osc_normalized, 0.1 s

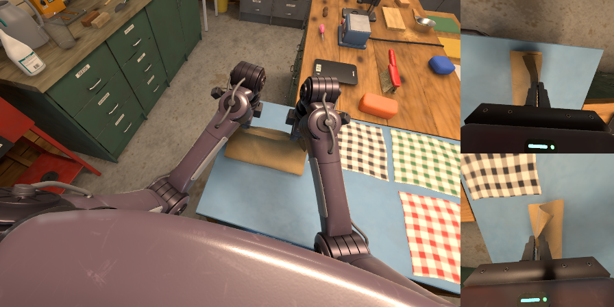R 533 -85 1020, 15 0 -99, -99 1 -15, 9. L 535 79 1021, 16 0 -99, 99 -1 16, 2. Base. Camera 121 18 1518, 50 14 -86, 27 -96 0

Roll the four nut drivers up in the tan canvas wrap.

[0.057, 0.000, -0.028, -0.003, 0.038, 0.004, 0.93, 0.058, -0.003, -0.027, 0.001, 0.024, -0.001, 1.00, 0.000, 0.000, 0.000]
